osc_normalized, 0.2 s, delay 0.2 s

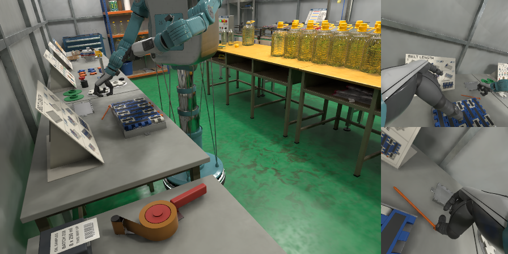R 449 -234 928, -4 -3 -100, 68 -73 -1, 7, tips 17 31 106, 18 62 108, 6 43 74. L 575 220 1189, -40 -73 -55, -86 50 -3, 72, tips 15 12 123, 15 -106 124, 6 -44 74. Base. Camera 1283 975 1365, -72 -54 -43, -57 82 -8

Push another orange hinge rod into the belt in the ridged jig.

[0.010, 0.011, -0.083, 0.000, 0.008, -0.017, 0.85, 0.000, 0.000, 0.000, 0.000, 0.000, 0.000, 0.000, 0.000, 0.000, 0.000, 0.000, 0.000, 0.000, 0.000, 0.000, -0.49, 0.000, 0.000, 0.000, 0.000, 0.000, 0.000, 0.000, 0.000, 0.000, 0.000, 0.000, 0.000]
